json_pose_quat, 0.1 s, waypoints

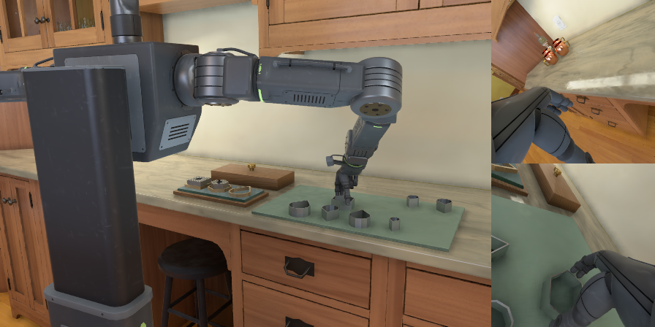R 475 -383 39, 0 0 -100, 89 46 0, 71, tips 12 -3 105, 20 81 105, 5 81 105, -8 34 55, -18 32 50. L 269 540 201, 0 0 -100, -71 -70 0, 81, tips 13 10 103, 18 -89 104, 3 -90 105, -11 -90 102, -24 -88 86. Base. Camera -660 -617 403, 88 42 -22, 43 -90 -3
{"right": {"position": [0.475, -0.383, 0.039], "rotation": [0.001, -0.521, -0.854, 0.000], "gripper": 0.071, "thumb": [0.012, -0.003, 0.105], "index": [0.020, 0.081, 0.105], "middle": [0.005, 0.081, 0.105], "ring": [-0.008, 0.034, 0.055], "little": [-0.018, 0.032, 0.050]}, "left": {"position": [0.269, 0.540, 0.201], "rotation": [0.000, 0.923, -0.385, 0.002], "gripper": 0.081, "thumb": [0.013, 0.010, 0.103], "index": [0.018, -0.089, 0.104], "middle": [0.003, -0.090, 0.105], "ring": [-0.011, -0.090, 0.102], "little": [-0.024, -0.088, 0.086]}, "base": [0.000, 0.000, 0.000]}

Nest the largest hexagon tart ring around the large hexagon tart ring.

{"right": {"position": [0.475, -0.383, 0.033], "rotation": [-0.001, -0.522, -0.853, 0.001], "gripper": 0.050, "thumb": [0.012, 0.009, 0.105], "index": [0.020, 0.069, 0.105], "middle": [0.005, 0.069, 0.105], "ring": [-0.008, 0.034, 0.056], "little": [-0.017, 0.032, 0.049]}, "base": [0.001, 0.000, 0.001]}
